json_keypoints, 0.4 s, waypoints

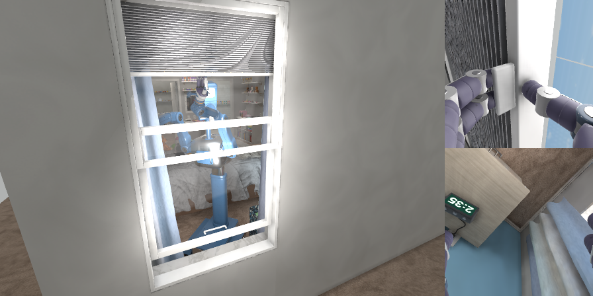R 547 -226 1242, -1 0 -100, 0 100 0, 126, tips 0 -75 146, 12 74 147, -12 74 147. L 648 288 1777, 42 47 78, 50 59 -63, 14, tips 0 12 142, 12 -19 146, -12 -19 146. Camera 1686 832 1700, -88 -39 -27, -39 92 -3
{"right": {"points": [547.9, -225.7, 1362.3, 547.2, -298.6, 1242.2, 547.3, -152.5, 1242.4], "thumb": [0.0, -74.9, 145.6], "index": [11.5, 73.6, 146.7], "middle": [-11.5, 73.6, 146.7]}, "left": {"points": [597.9, 231.1, 1683.6, 656.7, 297.7, 1766.0, 639.8, 277.9, 1787.2], "thumb": [0.0, 11.6, 141.9], "index": [11.5, -19.2, 146.3], "middle": [-11.5, -18.8, 146.3]}}

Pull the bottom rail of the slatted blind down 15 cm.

{"right": {"points": [547.5, -224.8, 1362.5, 546.9, -297.8, 1242.5, 547.0, -151.7, 1242.6]}, "left": {"points": [599.8, 232.3, 1623.7, 654.2, 293.5, 1712.0, 644.0, 281.5, 1724.3], "thumb": [0.0, -10.5, 130.8], "index": [11.5, 8.0, 134.1], "middle": [-11.5, 8.3, 134.3]}}
